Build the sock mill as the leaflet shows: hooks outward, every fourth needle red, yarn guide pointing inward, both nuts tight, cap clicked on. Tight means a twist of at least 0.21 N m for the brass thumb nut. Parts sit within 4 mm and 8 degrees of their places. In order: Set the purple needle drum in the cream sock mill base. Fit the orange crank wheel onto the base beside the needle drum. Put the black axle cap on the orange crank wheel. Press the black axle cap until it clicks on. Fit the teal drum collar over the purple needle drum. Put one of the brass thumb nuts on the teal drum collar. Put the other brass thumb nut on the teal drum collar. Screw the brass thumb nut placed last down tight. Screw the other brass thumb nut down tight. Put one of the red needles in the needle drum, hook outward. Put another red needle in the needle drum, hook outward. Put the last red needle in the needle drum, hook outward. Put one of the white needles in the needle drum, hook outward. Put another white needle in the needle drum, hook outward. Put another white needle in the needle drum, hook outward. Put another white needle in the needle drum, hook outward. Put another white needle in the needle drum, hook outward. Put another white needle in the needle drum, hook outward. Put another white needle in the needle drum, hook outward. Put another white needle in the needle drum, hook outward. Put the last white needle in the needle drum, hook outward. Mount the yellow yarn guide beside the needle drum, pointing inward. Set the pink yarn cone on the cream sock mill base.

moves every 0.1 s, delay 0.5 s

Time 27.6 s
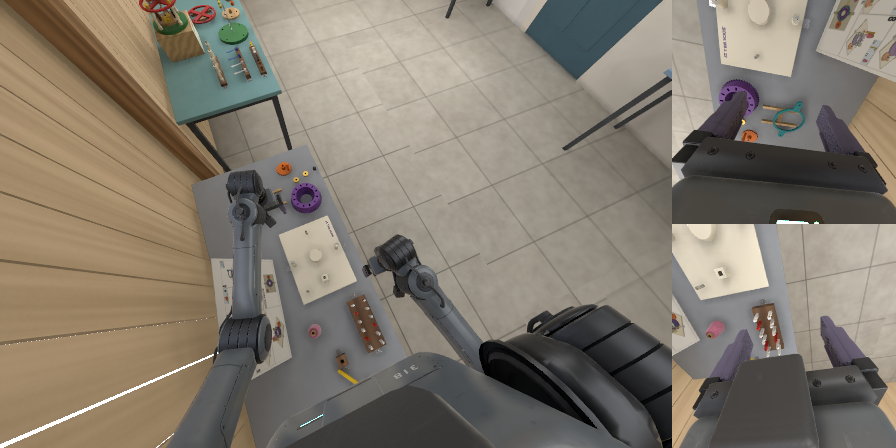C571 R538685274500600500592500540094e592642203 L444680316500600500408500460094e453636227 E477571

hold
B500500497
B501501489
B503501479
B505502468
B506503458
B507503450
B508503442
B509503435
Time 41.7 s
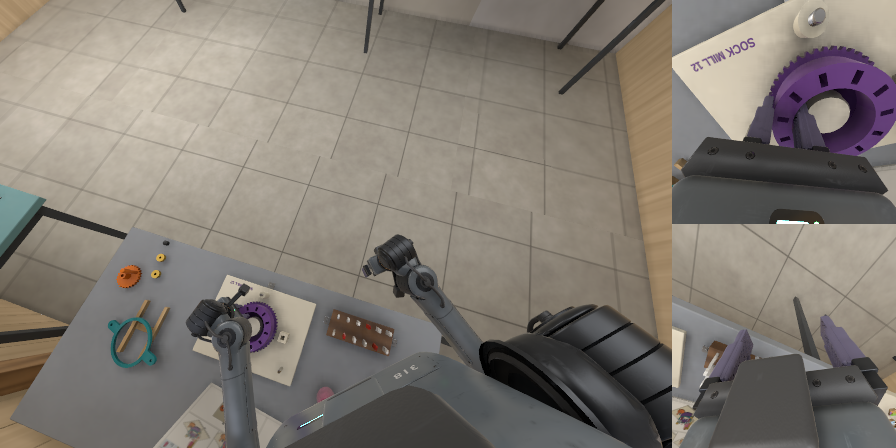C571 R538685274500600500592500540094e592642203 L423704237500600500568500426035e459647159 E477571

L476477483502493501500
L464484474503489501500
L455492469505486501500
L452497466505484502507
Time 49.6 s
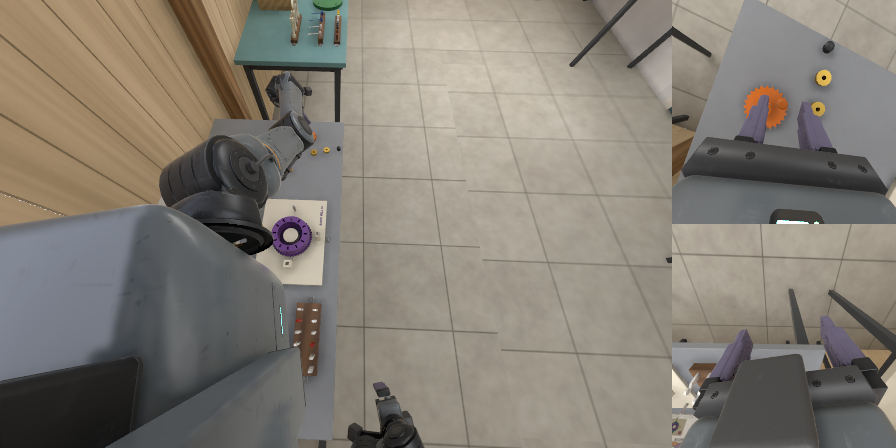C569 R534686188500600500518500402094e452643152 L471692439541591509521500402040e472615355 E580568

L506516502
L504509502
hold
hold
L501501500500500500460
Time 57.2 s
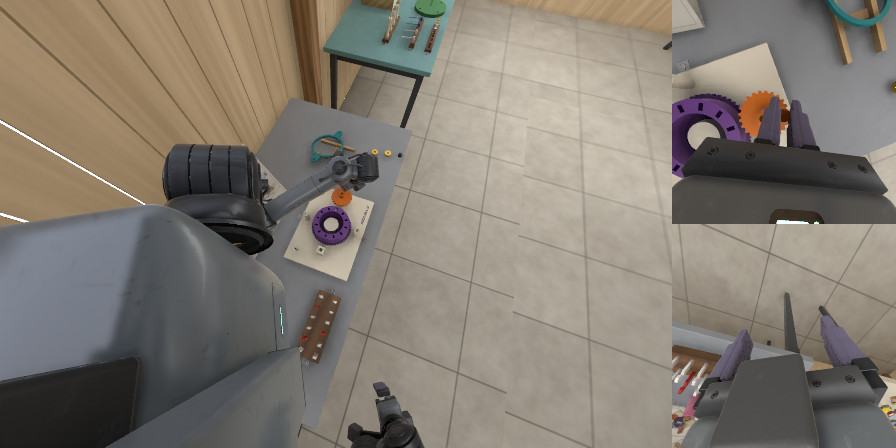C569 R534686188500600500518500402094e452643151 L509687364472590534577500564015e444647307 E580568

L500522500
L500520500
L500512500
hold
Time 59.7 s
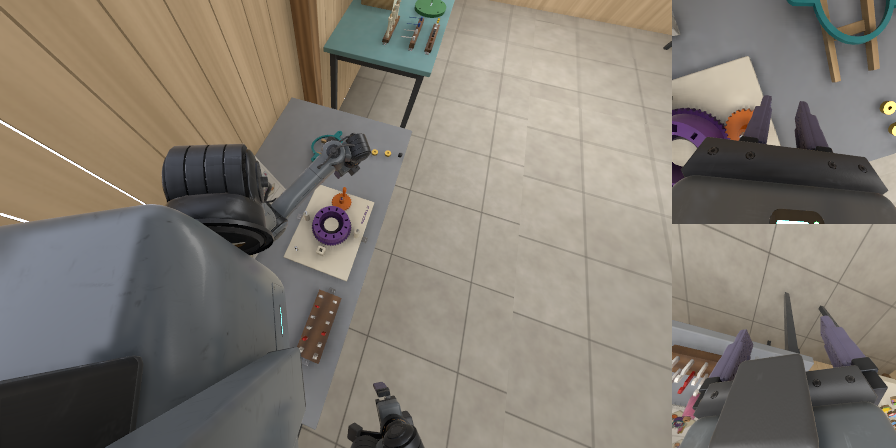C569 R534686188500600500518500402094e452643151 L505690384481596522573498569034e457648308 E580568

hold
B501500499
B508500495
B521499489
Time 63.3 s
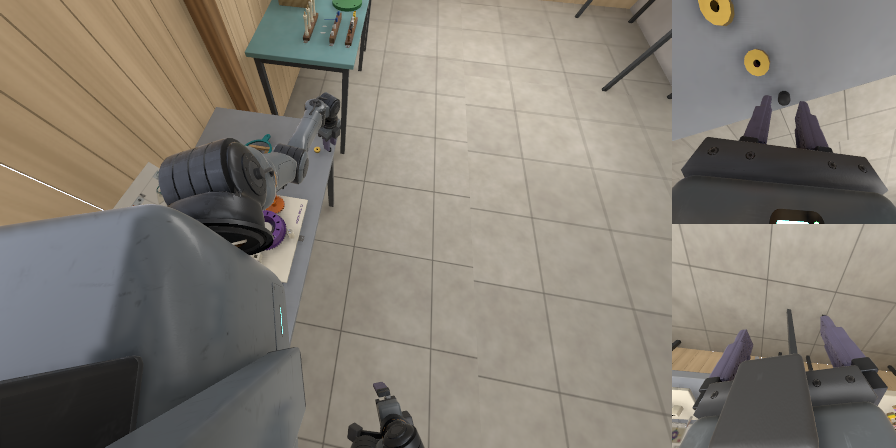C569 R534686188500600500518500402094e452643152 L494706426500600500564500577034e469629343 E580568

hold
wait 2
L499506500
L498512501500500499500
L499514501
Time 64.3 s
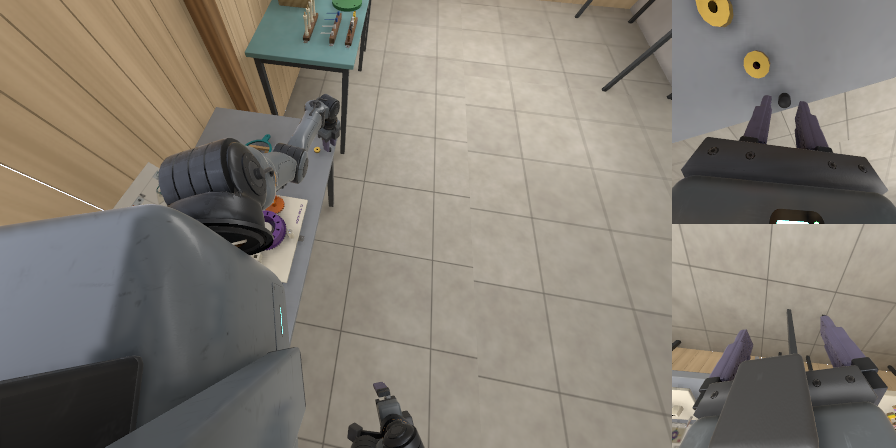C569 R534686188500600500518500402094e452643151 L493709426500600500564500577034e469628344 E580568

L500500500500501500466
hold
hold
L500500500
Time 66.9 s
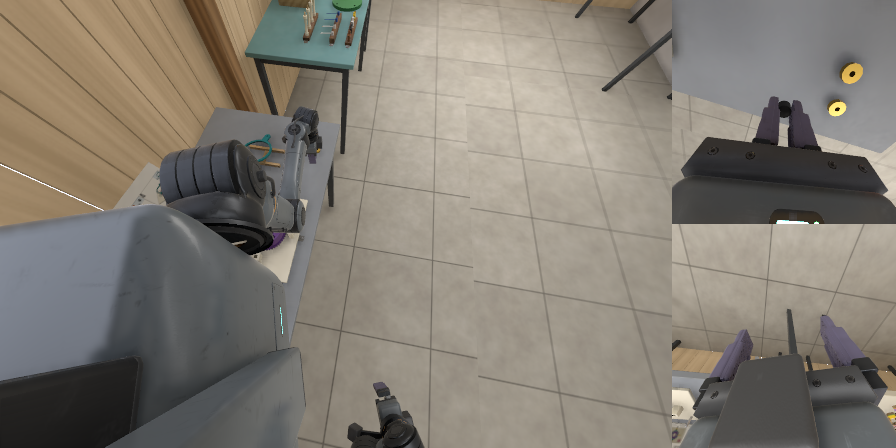C569 R534686188500600500518500402094e452643151 L476699401501600500499500600017e466647312 E580568

B497472531
hold
hold
hold
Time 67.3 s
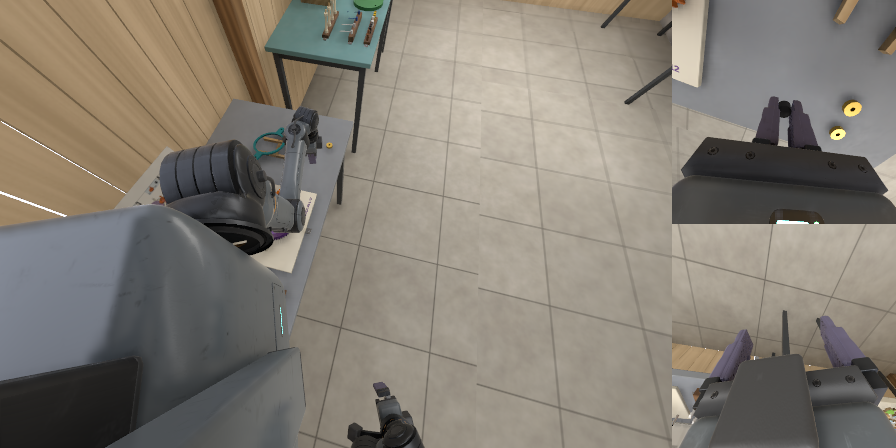C569 R534686188500600500518500402094e452643151 L476699401501600500499500600017e467647312 E580568

hold
hold
hold
hold
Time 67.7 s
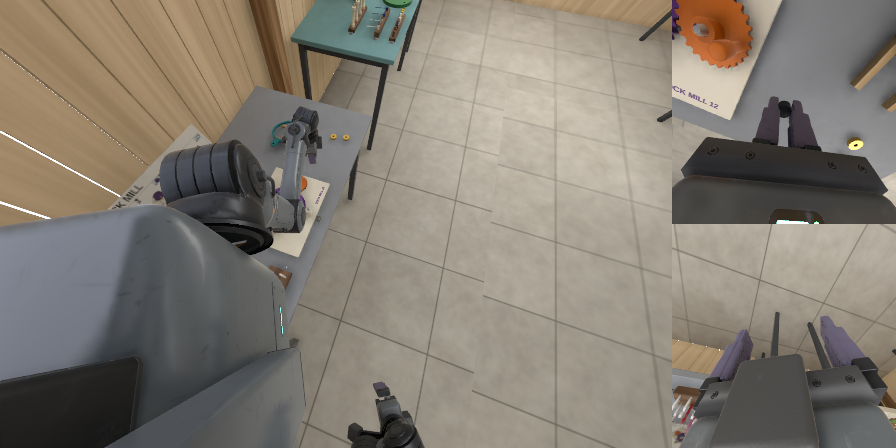C569 R534686188500600500518500402094e452643152 L477699401501600500499500600017e467647312 E580568

L494487492500493500500
L487475481500485500500
L478474467500475500500
L471479456499466500500
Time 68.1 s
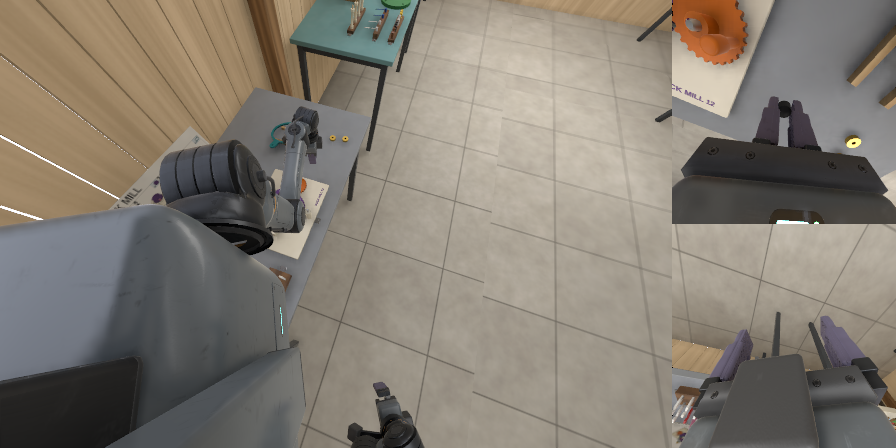C569 R534686188500600500518500402094e452643151 L476699401501600500499500600017e467647312 E580568

L469492454499464500500
L473505460499468500500
L482518475499480501500
L492525488500490501500
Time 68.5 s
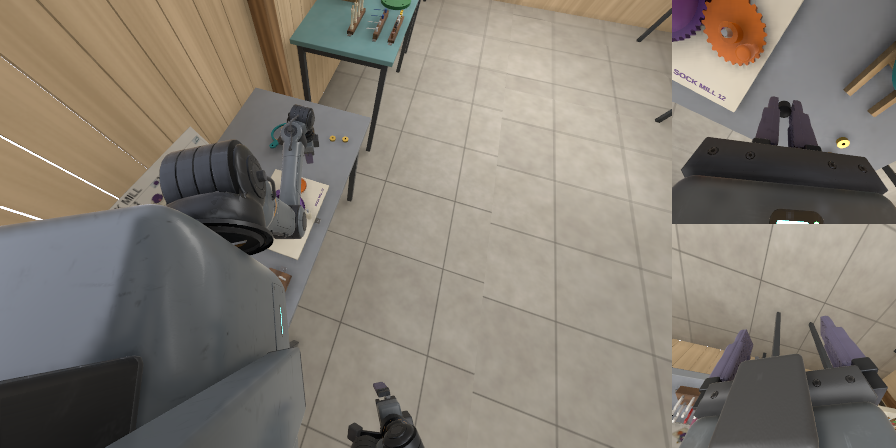C569 R534686188500600500518500402094e452643151 L471690393501600501477499597017e467649303 E580568

L498518496
hold
hold
hold
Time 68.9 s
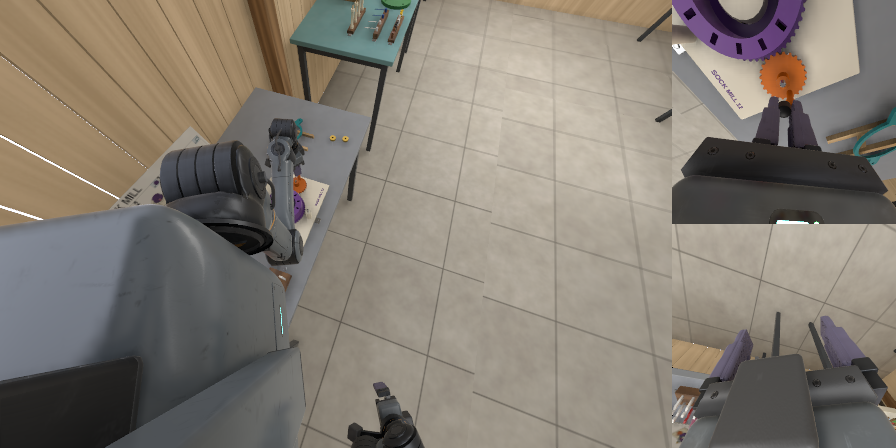C569 R534686188500600500518500402094e452643152 L460692376501600500437500578017e465651287 E580568

hold
hold
L500500501
hold
hold
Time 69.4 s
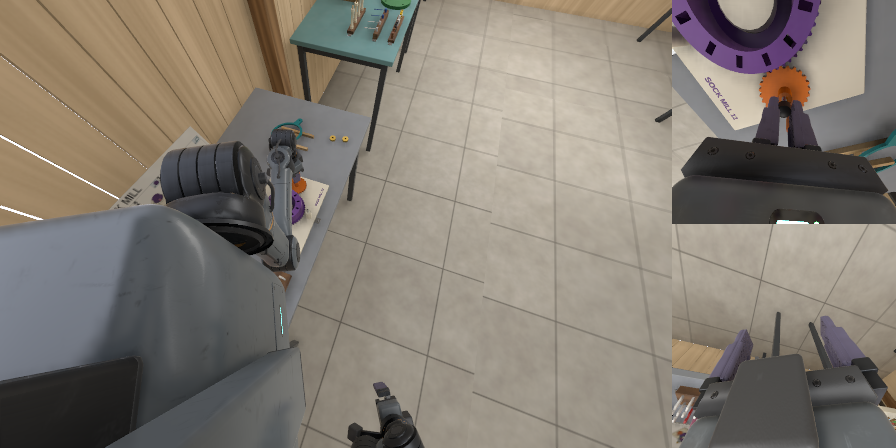C569 R534686188500600500518500402094e452643151 L459696375500600501435499576017e464651285 E580568

hold
L500503500499500500500
L499506500
L499507500
L499507499
L500508499
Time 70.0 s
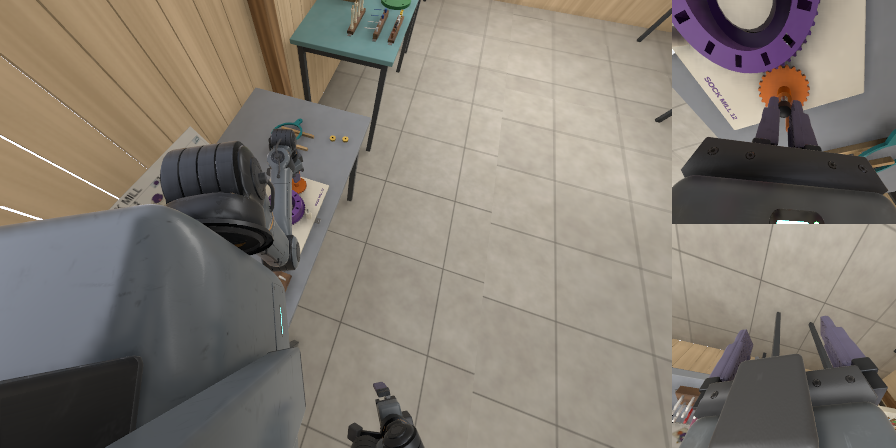C569 R534686188500600500518500402094e452643151 L459696376500600501435499576017e464651285 E580568

L500509500
L500509500
L500510500
L500511500
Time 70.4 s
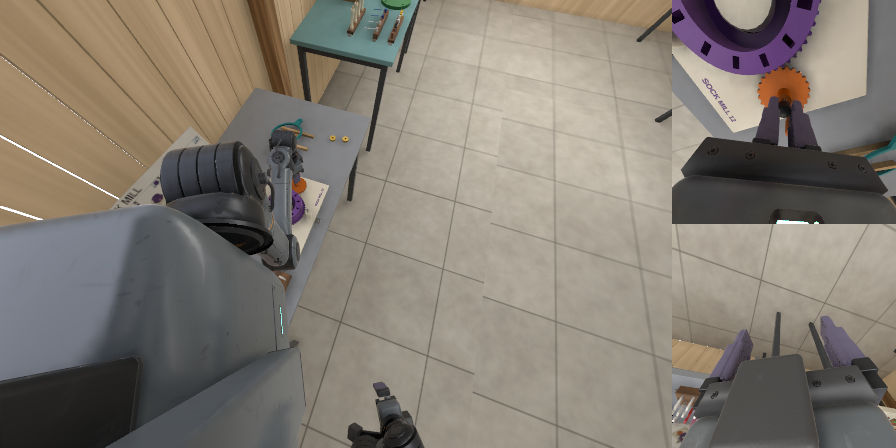C569 R534686188500600500518500402094e452643151 L459699376500600500435500576017e464651285 E580568

hold
hold
hold
L500504499
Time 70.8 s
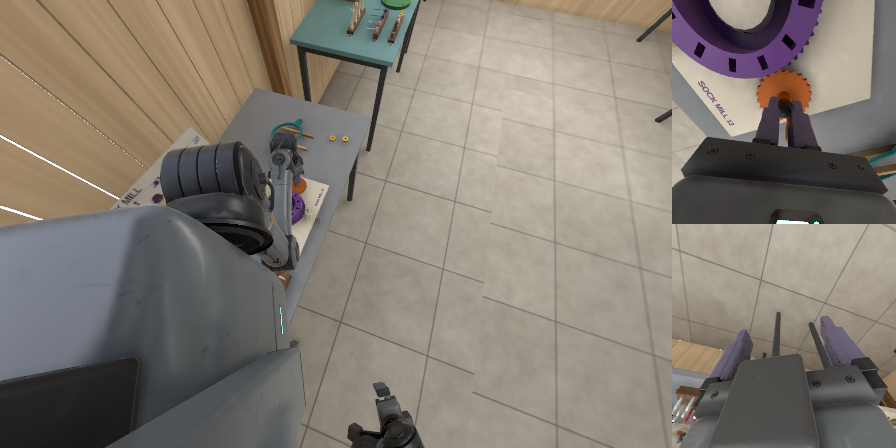C569 R534686188500600500518500402094e452643151 L459701375500600500435500576017e463651285 E580568

L500501499500500500513
L500500499
hold
hold
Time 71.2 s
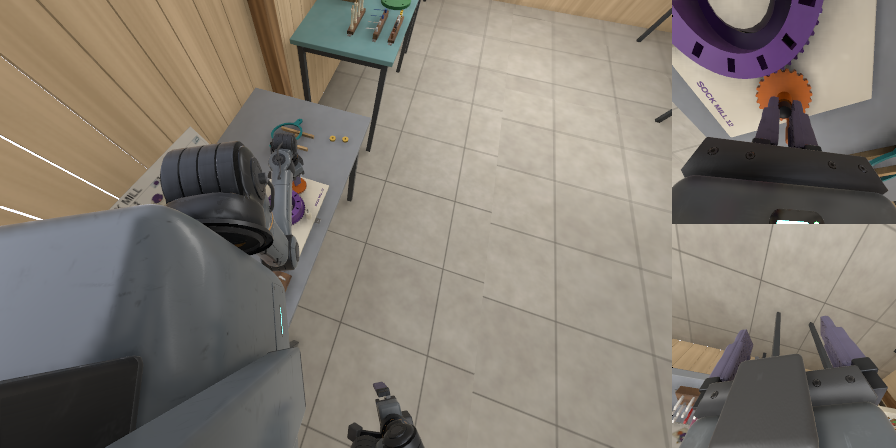C569 R534686188500600500518500402094e452643151 L459701376500600500435500576017e463651285 E580568

hold
hold
L500498500
L500490500
L500481500500500500470
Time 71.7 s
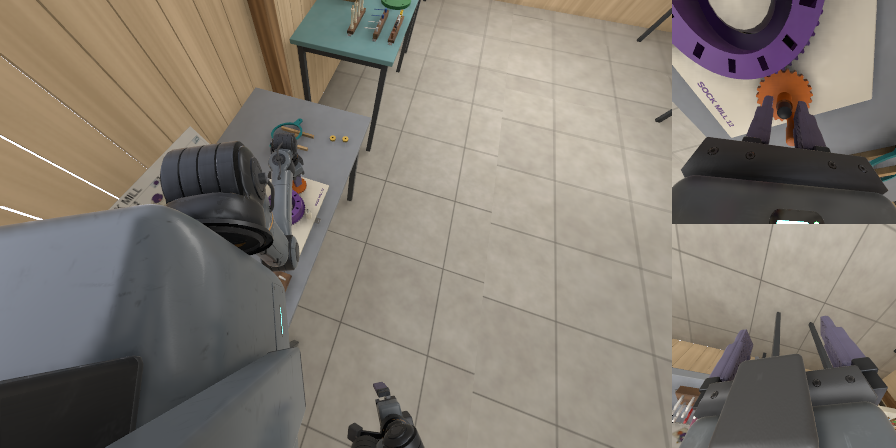C569 R534686188500600500518500402094e452643151 L459701375500600500435500576030e463651285 E580568

L502478499
L503480498
L502488498
hold
hold
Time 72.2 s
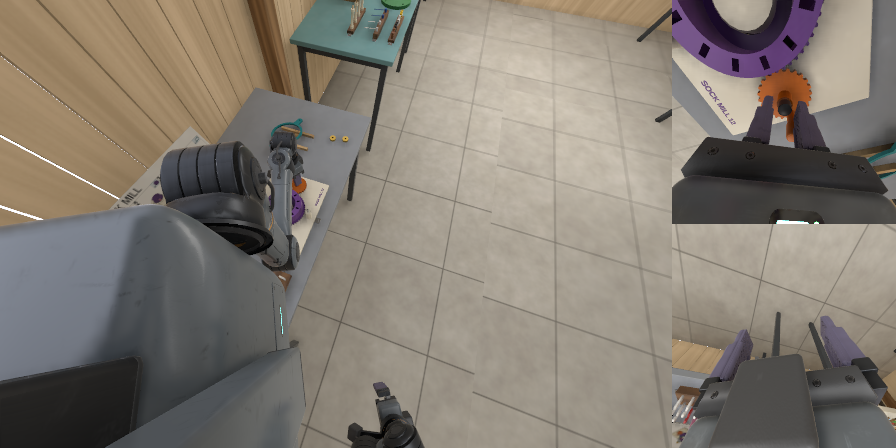C569 R534686188500600500518500402094e452643151 L459697375500600500435500576030e464651285 E580568

hold
hold
hold
L500510500
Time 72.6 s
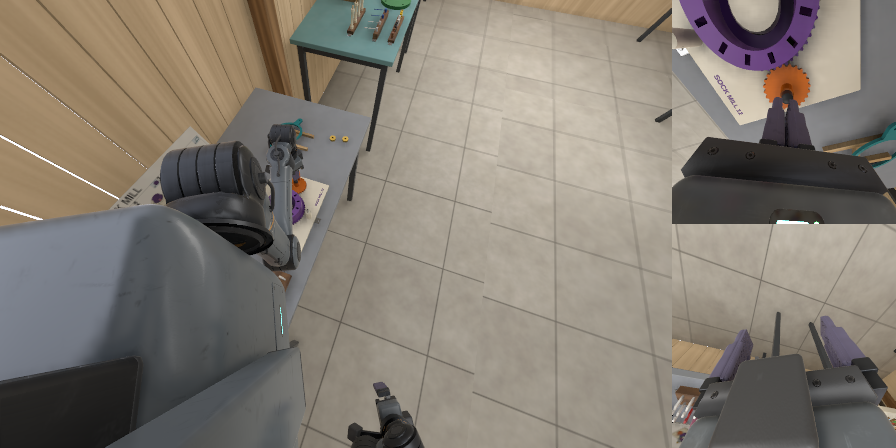C569 R534686188500600500518500402094e452643151 L460691375500600500435500576000e464651285 E580568

L500519500
L500518499
L500513500
L500512500
L500516500
L500516499
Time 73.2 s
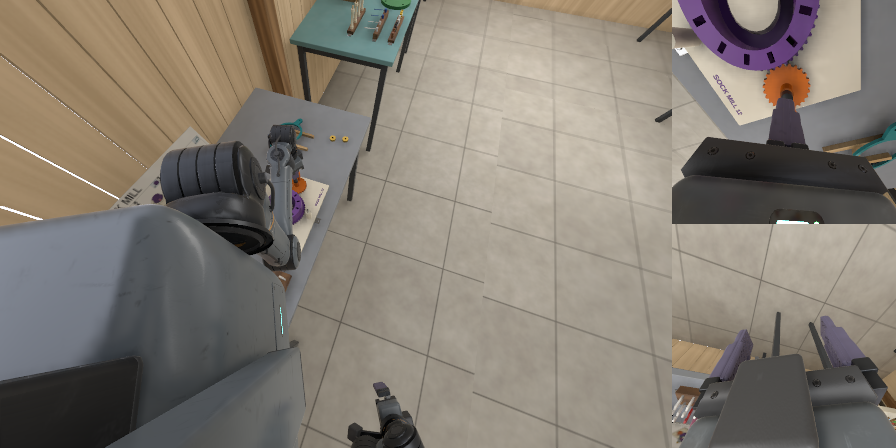C569 R534686188500600500518500402094e452643151 L460694375500600500435500576000e464651285 E580568

L500514499
L500506499
L500495500
L500486500
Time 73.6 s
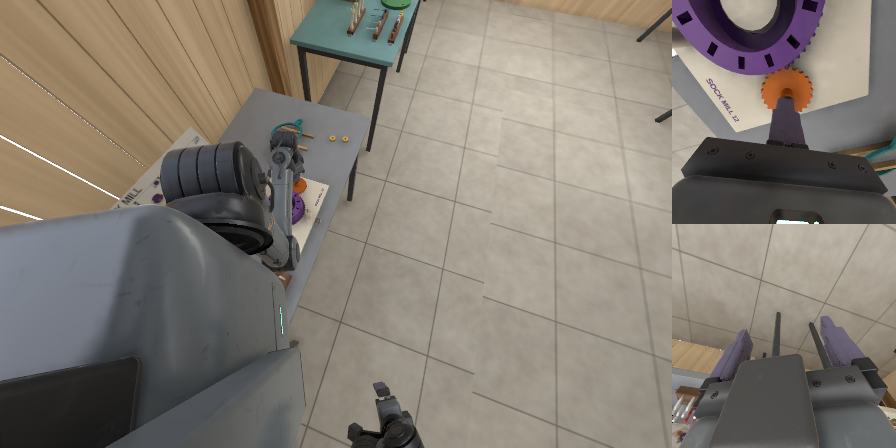C569 R534686188500600500518500402094e452643151 L460698375500600500435500576000e464651285 E580568

L500480501
L500486500
hold
hold
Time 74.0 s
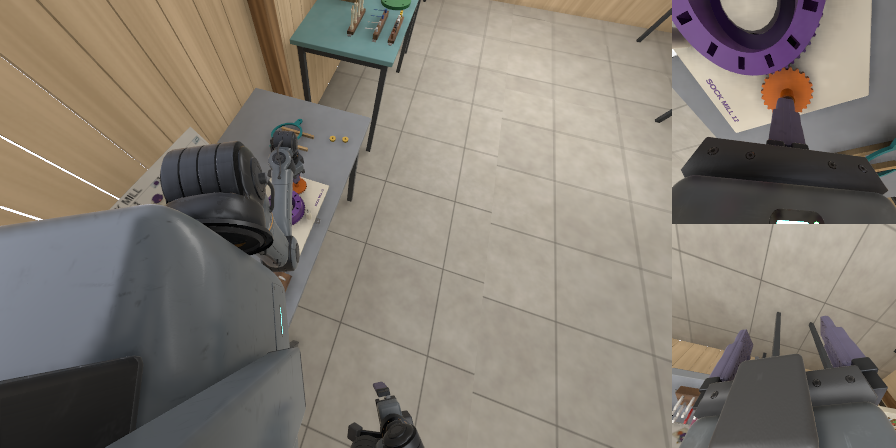C569 R534686188500600500518500402094e452643151 L460697374500600499435501576000e464651285 E580568

hold
L491494510499498499500
L481489520497496499500
L470493533496493499500
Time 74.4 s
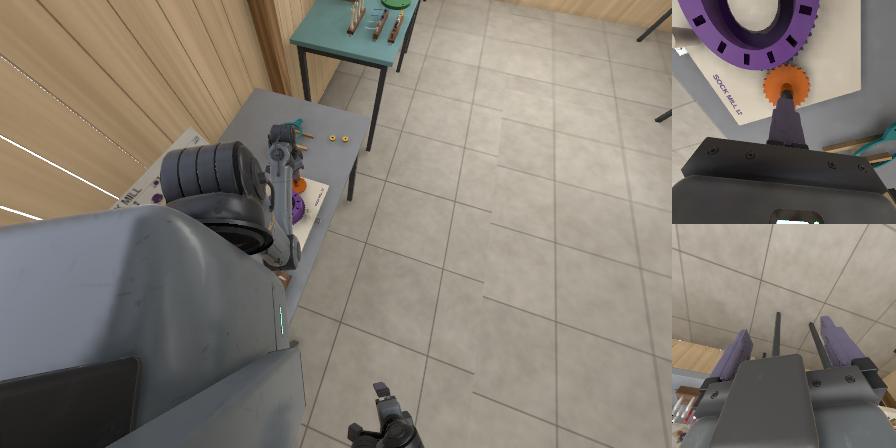C569 R534686188500600500518500402094e452643151 L460691375500600500435500576000e464651285 E580568

L461500541495492499540
L457503544495491499540
L456503545495491499540
L457504544495491499540
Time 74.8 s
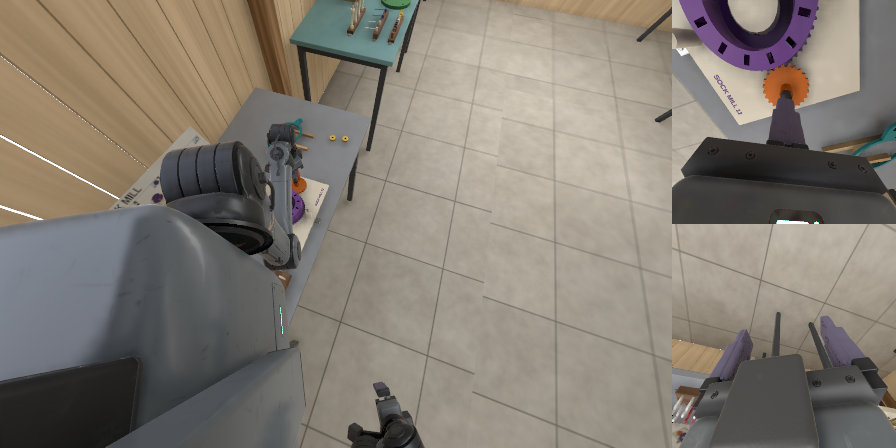C569 R534686188500600500518500402094e452643152 L457690377501600498433502574000e465650292 E580568

L459503543495491499540
L466502535496492500538
L474502526497495501500
L486502513
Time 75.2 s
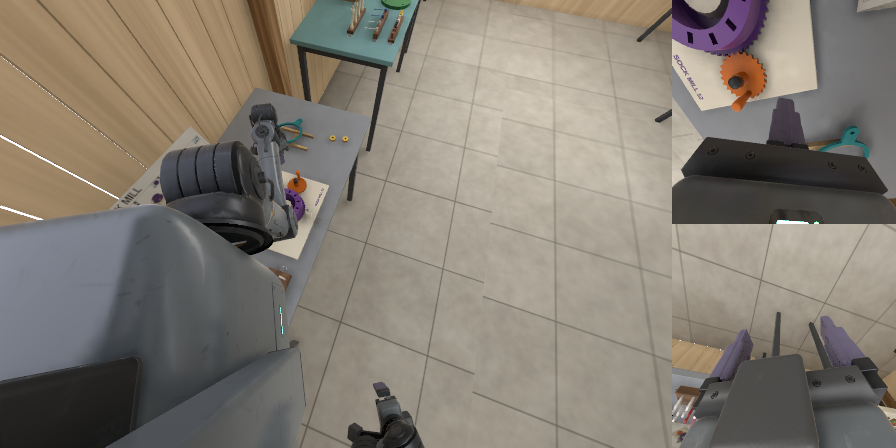C569 R534686188500600500518500402094e452643152 L440690395504599491424509565000e457646316 E580568

L496501504500499500500
hold
hold
B501501500
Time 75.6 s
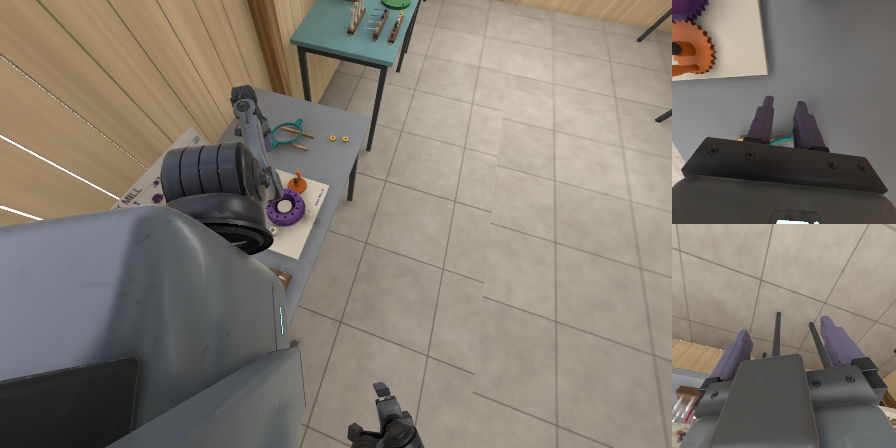C569 R534686188500600500518500402094e452643152 L424691412507598484417515554043e447634336 E580568

B507507501
B517518504
B527528506
B531532507
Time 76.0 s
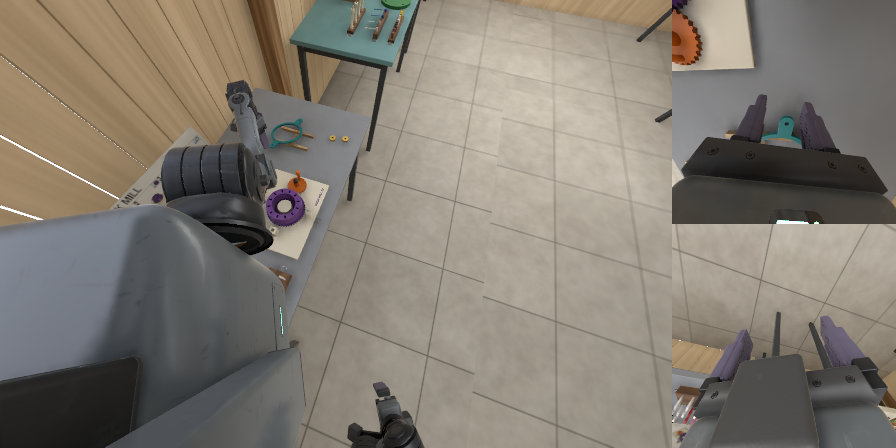C569 R534686188500600500518500402094e452643152 L422691414507598483416515553045e446633337 E580568

B527529506
B517518504
hold
hold
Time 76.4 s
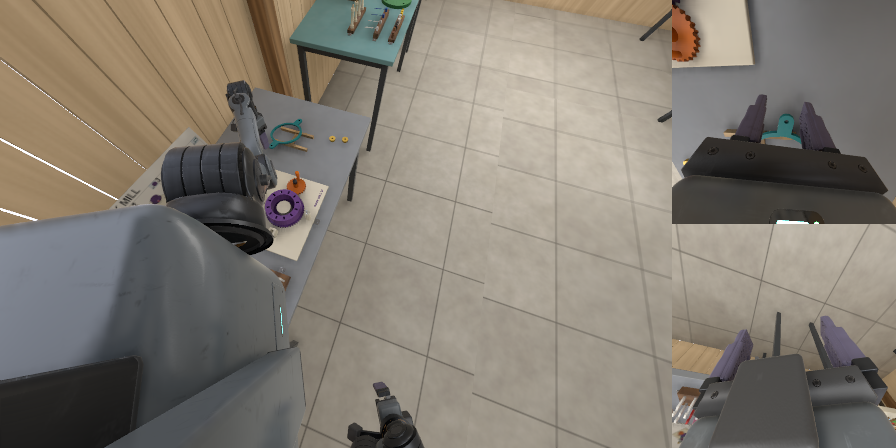C569 R534686187500600500518500402094e454643154 L422692413507598483416515553045e448633340 E580568

hold
hold
hold
hold
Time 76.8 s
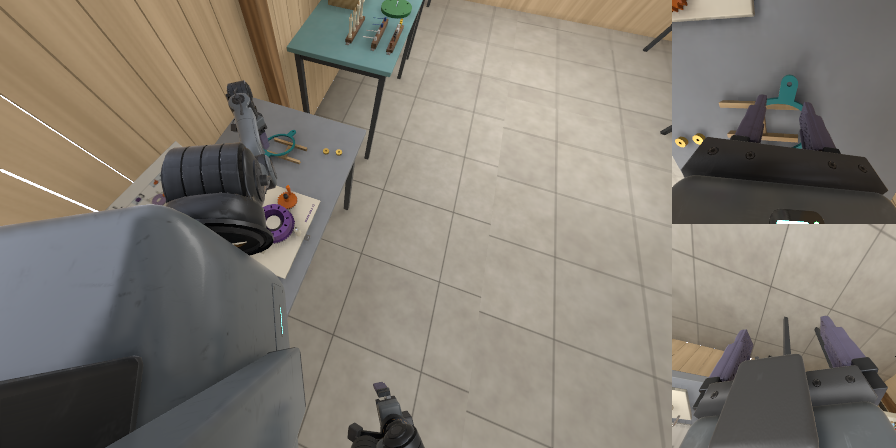C568 R534686189500600500518500402094e452643151 L422691415507598483416515553045e446633337 E580568

L500511500
L500522501500500501500
L500525499
L500524498500500501500
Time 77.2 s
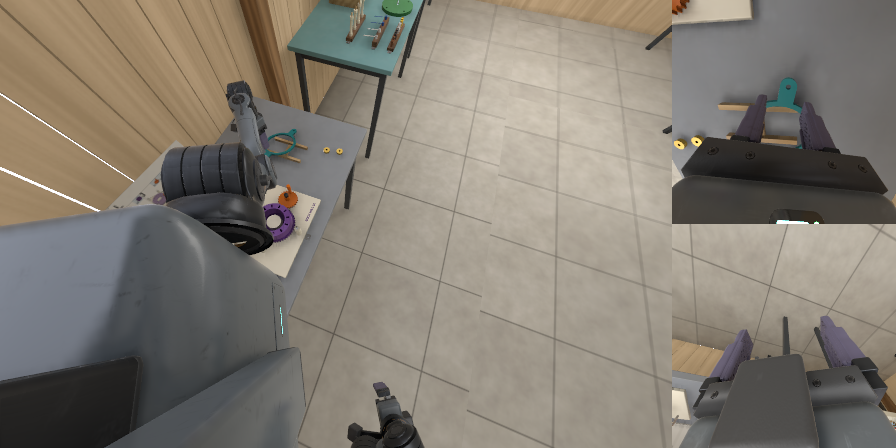C569 R534686188500600500518500402094e452643151 L422691414507598483416515553045e446633337 E580568

L500522497
L501518497
L501511498
hold
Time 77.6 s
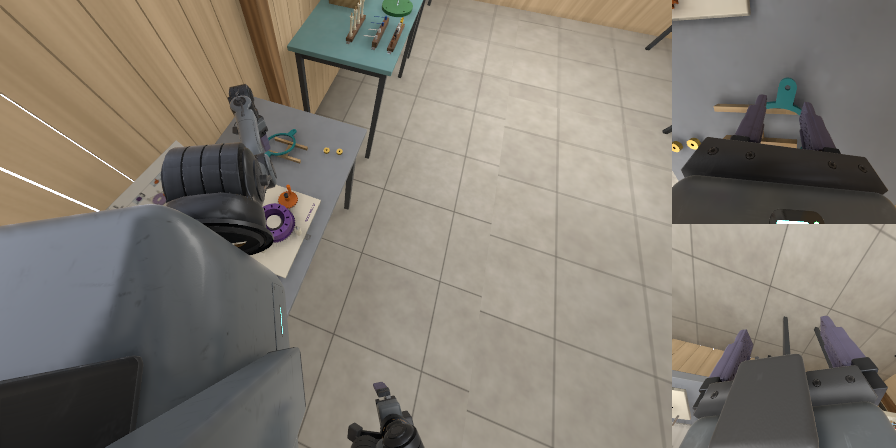C569 R534686188500600500518500402094e452643151 L422697414506598483416515553045e446632338 E580568

hold
L500500501500500500460
L500500500500500500460
L500500500500500500460
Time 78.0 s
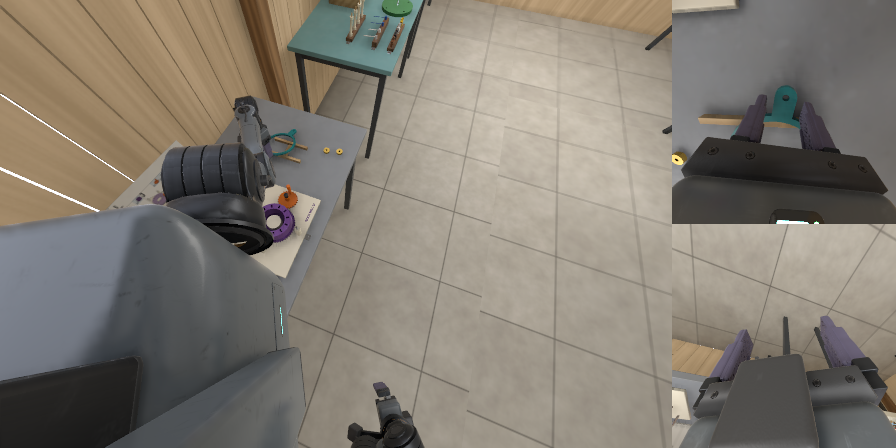C569 R534686188500600500518500402094e452643151 L422706413506598483416514553045e445632338 E580568

hold
hold
L499500500500500500464
hold
hold
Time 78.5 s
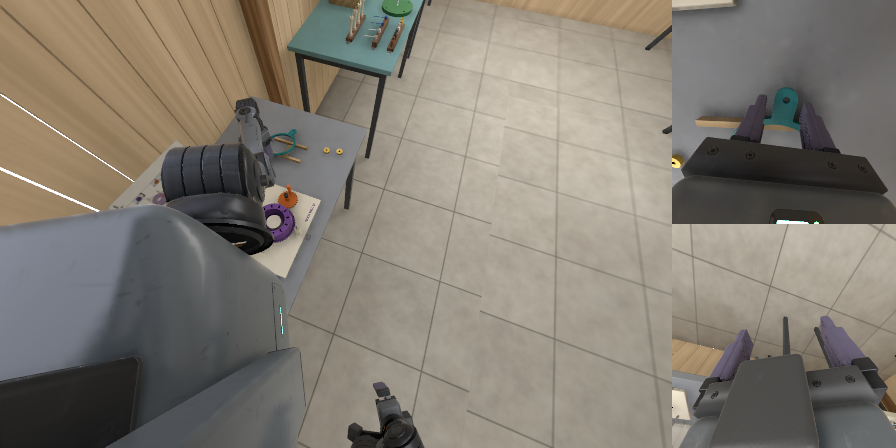C569 R534686188500600500518500402094e452643151 L422707413506598483416514553045e445632338 E580568

hold
hold
hold
hold
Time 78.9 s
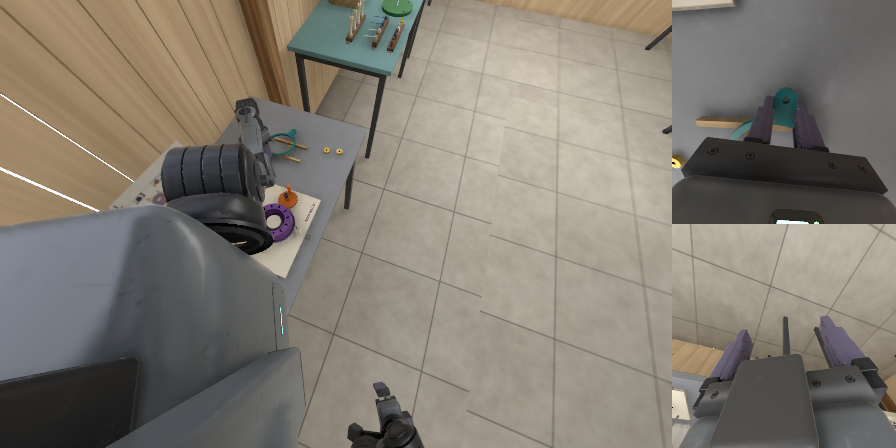C569 R534686188500600500518500402094e452643151 L422707413506598483416514553028e445632338 E580568

L500482498500501500500
L500466493501504500500
L499463477502512498500
L499468460503520497500
L498478446504526497500
L497487439504531497500
L497494436504533497500
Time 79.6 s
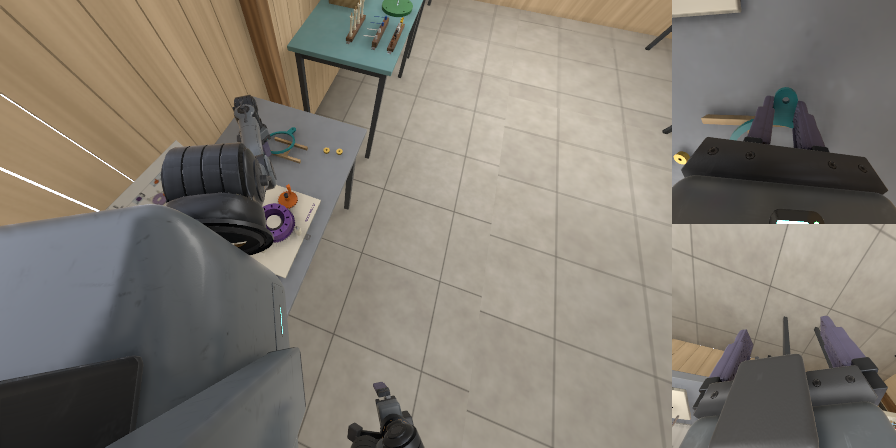C569 R534686188500600500518500402094e452643151 L422699412505599484418513555028e446634335 E580568

L497498435505534498500
L496500433505534499500
L496500433504534499500
L497500434504535500500
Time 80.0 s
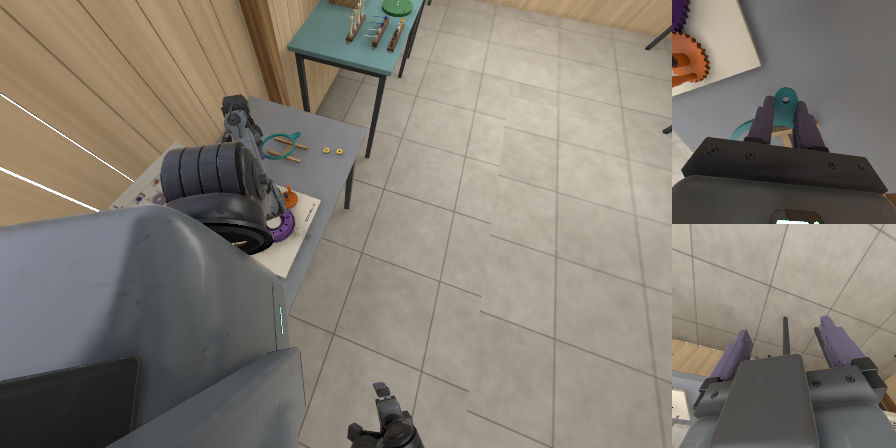C569 R534686188500600500518500402094e452643151 L421688390504599489445511583028e455646315 E580568

L498501437504533500500e539494464
L498507449502526500500
L498512465501518501500
L499509484501510501500
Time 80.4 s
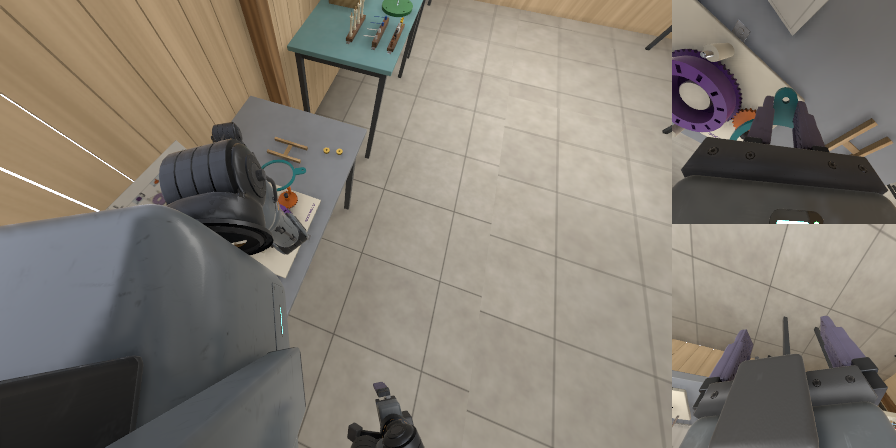C569 R534686188500600500518500402094e452643151 L419687362502600496493504600028e472650295 E580568

L500503495
hold
hold
L500502501500499499500
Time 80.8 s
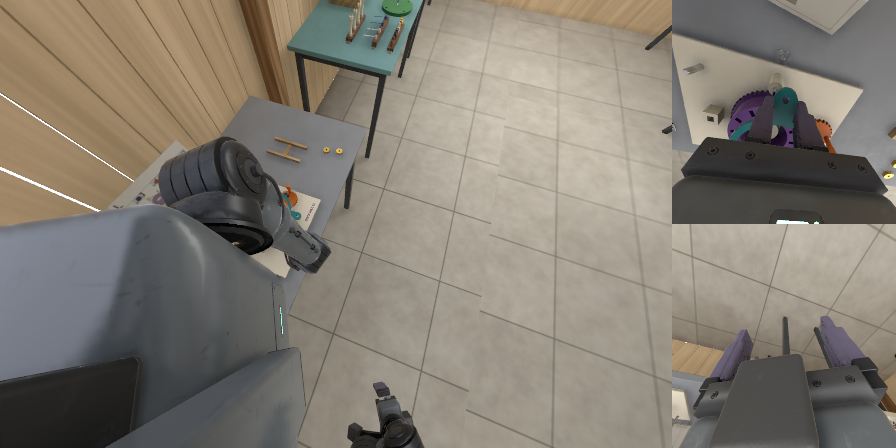C569 R534686188500600500518500402094e452643151 L418690340500600500533500595028e486647284 E580568

L501505501501499498500
L501506501
L501508500
L500511499
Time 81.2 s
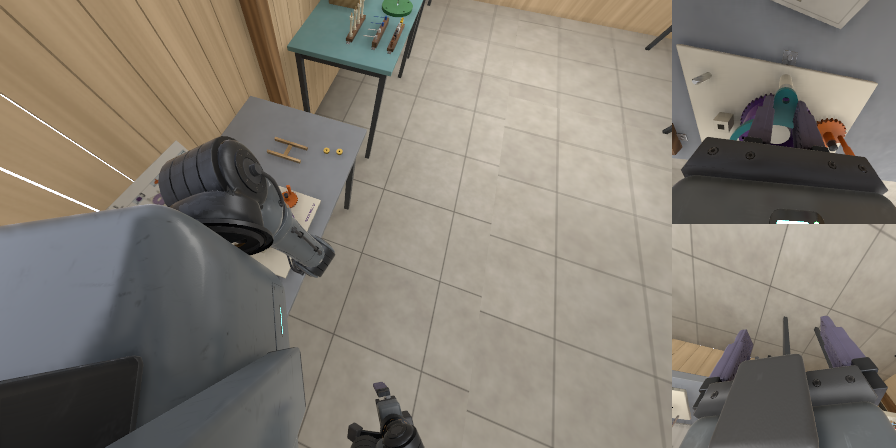C569 R534686188500600500518500402094e452643151 L418691338500600500535500594028e487647283 E580568

L500513500
L500509501
hold
hold
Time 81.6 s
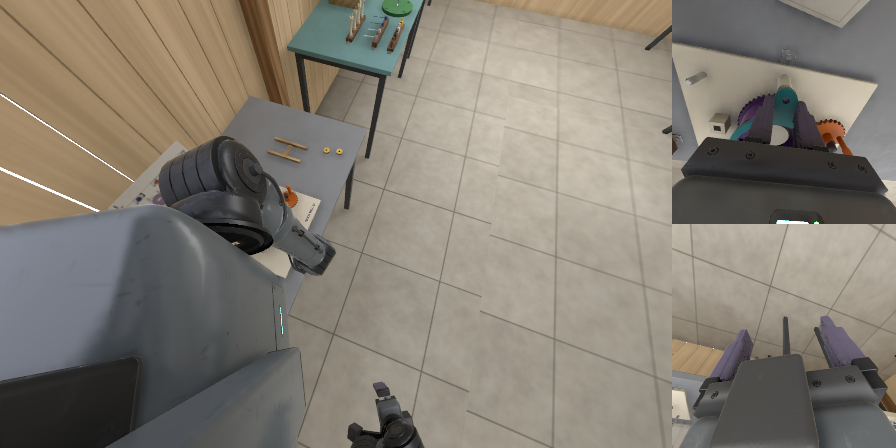C569 R534686188500600500518500402094e452643151 L419694338501600501535499594028e487647283 E580568

L500501500501500500512
hold
hold
hold
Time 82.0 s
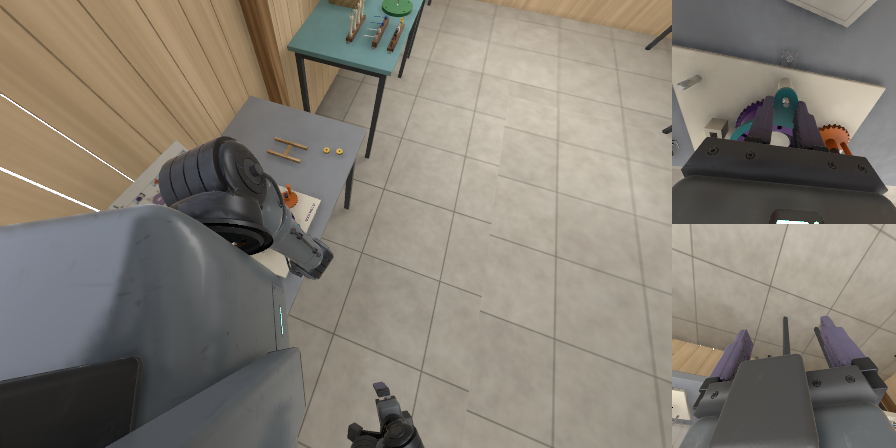C569 R534686188500600500518500402094e452643151 L419697338501600501535499594028e486647281 E580568

hold
hold
L501492501500498500500
L501477504500496500500
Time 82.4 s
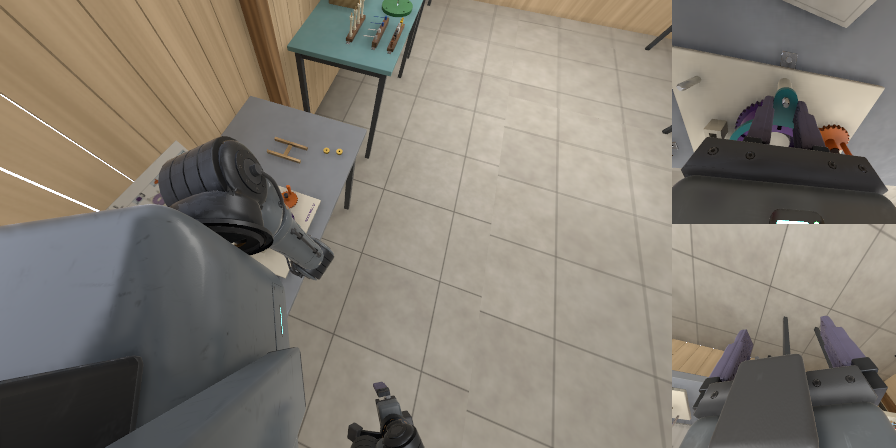C569 R534686188500600500518500402094e452643151 L419697338501600502535498594040e486647281 E580568

L502474517499485499500
L505484536499465499500
L506496547499452499504
L507503551499448499500
L508506553499447500500
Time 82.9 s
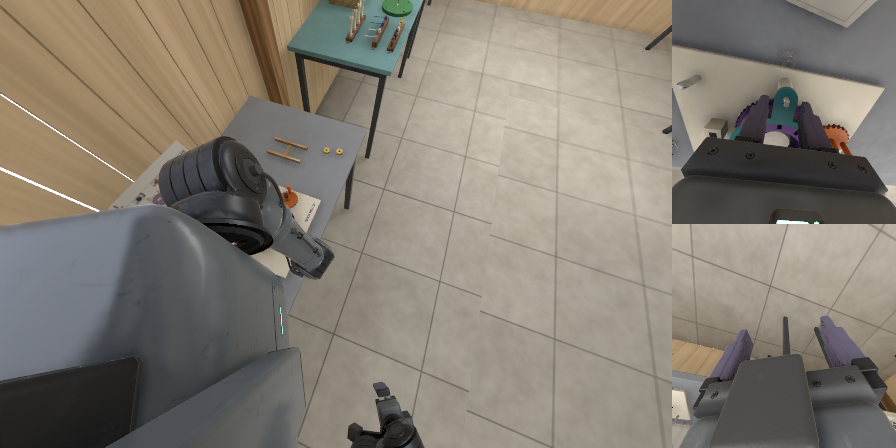C569 R534686188500600500518500402094e452643152 L419694339501600502533498594040e487647283 E580568

L509507553500447500500
L508506547500452499500
L506505538500462499500
L503503524501475500500
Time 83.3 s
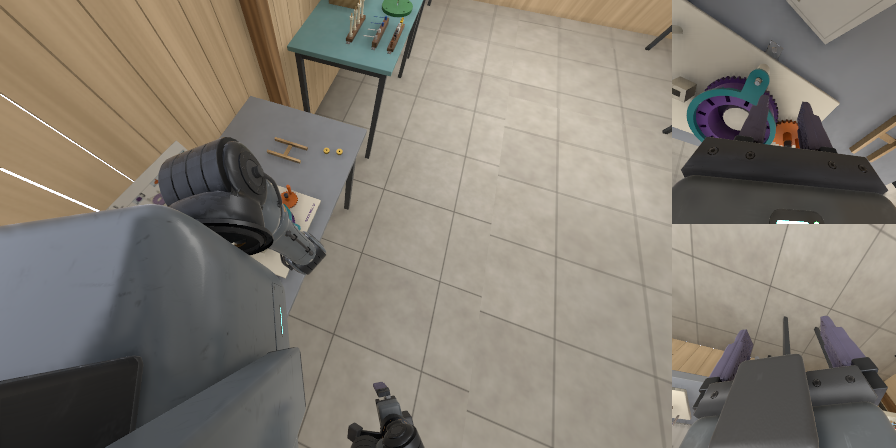C569 R534686188500600500518500402094e452643152 L421689355502600501478499598040e474650287 E580568

L501502510501489500500
hold
L500500500500500500500
hold
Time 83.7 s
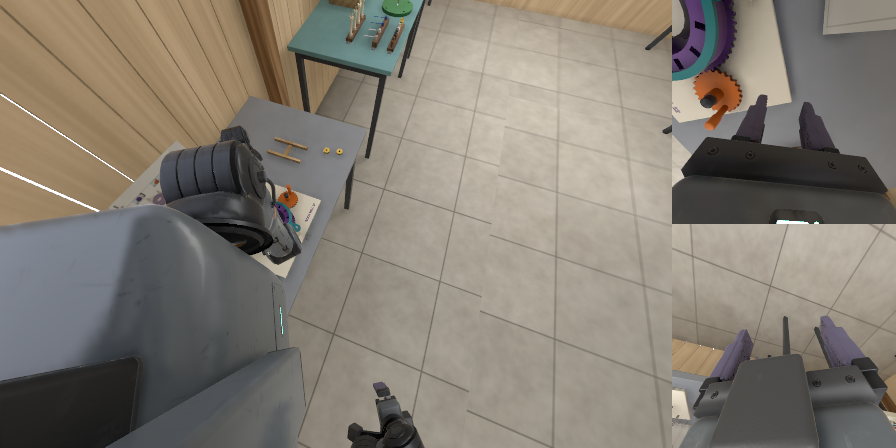C569 R534686188500600500518500402094e452643152 L424692377501600501417501556044e460650296 E580568

hold
B499500496
B498501485
B496502469
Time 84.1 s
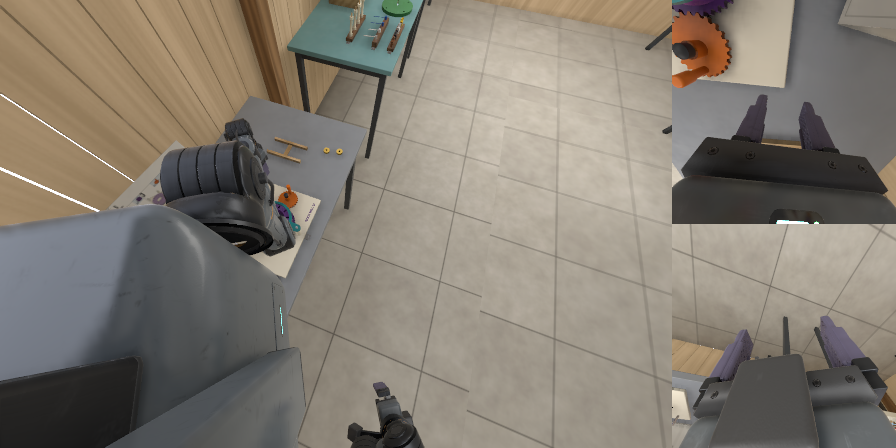C569 R534686188500600500518500402094e452643152 L425692381501600501410500543044e459650298 E580568

B494502454
B492503443
L500500499 B491504436
B490504433
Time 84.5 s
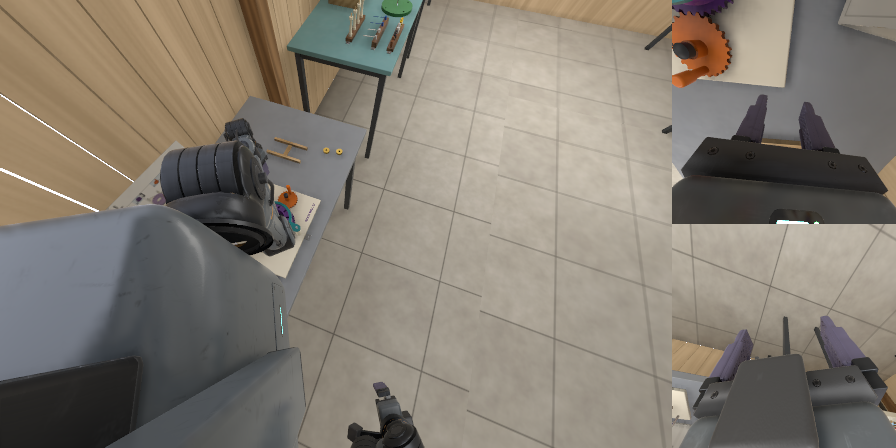C569 R534686188500600500518500402094e451643152 L425692381501600501410500543044e460650298 E580568

B491504435
B492504440
B493503450
B495502463
